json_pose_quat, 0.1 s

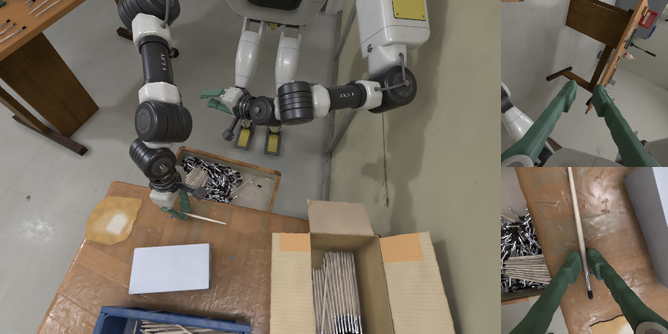R 814 -108 17, 15 11 -98, 99 -3 15, 11. L 470 -119 114, -40 -81 -43, 2 -48 88, 24. Camera 1001 111 739, -46 -7 -89, -20 98 2
{"right": {"position": [0.814, -0.108, 0.017], "rotation": [0.014, 0.713, 0.695, 0.091], "gripper": 0.011}, "left": {"position": [0.470, -0.119, 0.114], "rotation": [0.500, 0.841, -0.096, -0.184], "gripper": 0.024}}

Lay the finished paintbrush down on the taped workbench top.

{"right": {"position": [0.813, -0.108, 0.018], "gripper": 0.021}}
